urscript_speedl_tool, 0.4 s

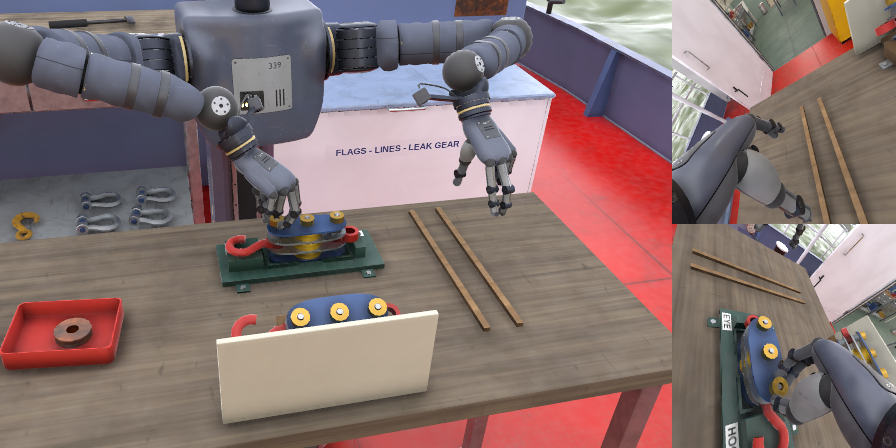R -81 637 1011, -1 100 0, 92 1 -39, 18, tips 14 29 124, 24 62 125, 6 60 125, -10 43 56, -22 42 51. L 280 591 1043, 0 100 -2, -48 2 88, 96, tips 16 12 123, 24 -106 124, 7 -106 126, -10 -40 66, -21 -39 60. Base. Camera 734, 2 54 84, 100 -4 0

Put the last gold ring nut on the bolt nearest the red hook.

speedl(in_tool([-0.001, 0.001, -0.001, -0.01, 0.00, 1.82]), a=5) # right
rq_move(247) # right
set_thumb([0.000, 0.000, 0.000]) # right
set_index([0.000, 0.000, 0.000]) # right
set_middle([0.000, 0.000, 0.000]) # right
set_ring([0.000, 0.000, 0.000]) # right
set_little([0.000, 0.000, 0.000]) # right
speedl(in_tool([0.000, 0.000, 0.000, 0.00, 0.00, 0.00]), a=5) # left
rq_move(0) # left
set_thumb([0.000, 0.000, 0.000]) # left
set_index([0.000, 0.000, 0.000]) # left
set_middle([0.000, 0.000, 0.000]) # left
set_ring([0.000, 0.000, 0.000]) # left
set_little([0.000, 0.000, 0.000]) # left
set_base([0.000, 0.000, 0.000])
